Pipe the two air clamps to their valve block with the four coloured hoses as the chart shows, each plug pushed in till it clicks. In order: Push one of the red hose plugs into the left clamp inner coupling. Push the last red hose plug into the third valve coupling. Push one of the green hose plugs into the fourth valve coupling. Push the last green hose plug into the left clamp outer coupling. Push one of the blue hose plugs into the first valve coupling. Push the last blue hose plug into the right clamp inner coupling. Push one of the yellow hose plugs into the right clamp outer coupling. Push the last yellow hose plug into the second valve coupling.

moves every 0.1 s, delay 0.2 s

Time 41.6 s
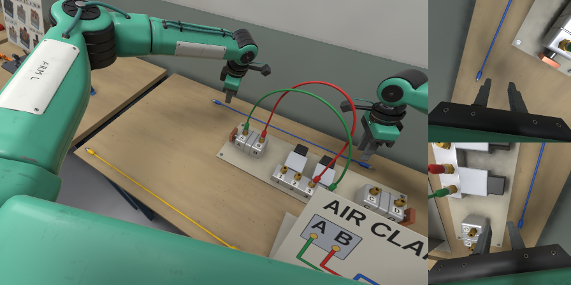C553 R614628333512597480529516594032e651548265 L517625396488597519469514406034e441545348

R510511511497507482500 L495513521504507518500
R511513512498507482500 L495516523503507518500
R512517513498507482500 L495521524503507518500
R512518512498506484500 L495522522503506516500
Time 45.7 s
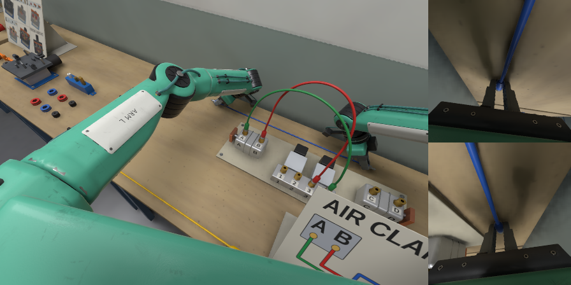C553 R635653337553577466554501584015e638558285 L506654420447577535446500416015e474573341

R500457491505499510500e519476473 L504457487500494488500
R501454491505498510500 L505454487499493487500
R500451492505498511500 L506453488499493487500
R499449492505499511500 L507453488499494487500
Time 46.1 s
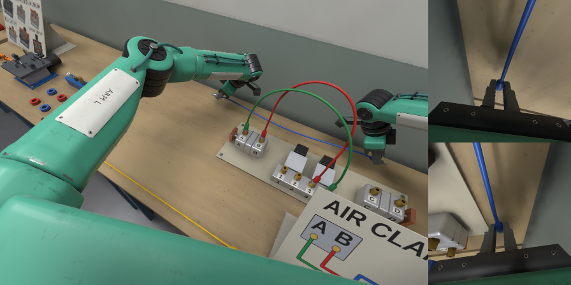C553 R636638334544585472552501585015e645550275 L508639417456584531452508412015e464561345

R498447491504499511500e513482470 L507452487499494487500e479472503
R496445491504498511500e511482472 L507451486499494488500e482472500
R495444491505498510500e509485474 L507451486499494489500e486475499
R495444491505499510500e507487475 L507453486499494489500
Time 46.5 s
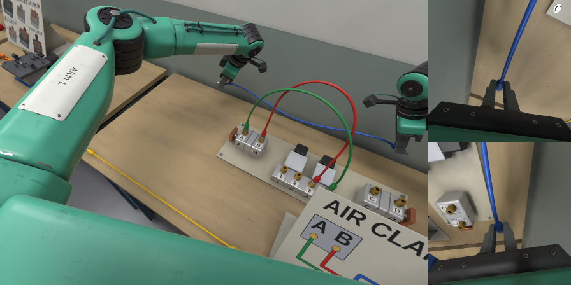C554 R636617331530593479549504587015e653542260 L511620412469591527462514408015e452548347

R496443491504499510500 L507452486500495489500
R495443491504498510500 L507452486500495489500
R495444491504498510500 L506452487499494489500
R495444491505499510500 L507452487499494489500e491481496
